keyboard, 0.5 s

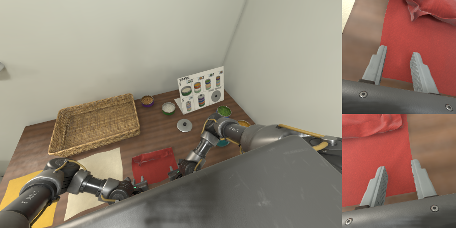R 23 764 162, -21 79 57, 94 0 34, 36. L -185 764 93, -21 79 57, 94 0 34, 36. Base. Camera 816, 0 81 59, 100 0 0

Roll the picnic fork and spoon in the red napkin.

R> d7 f34 s18 k1 x5 L> d2 f34 s20 k1 x5
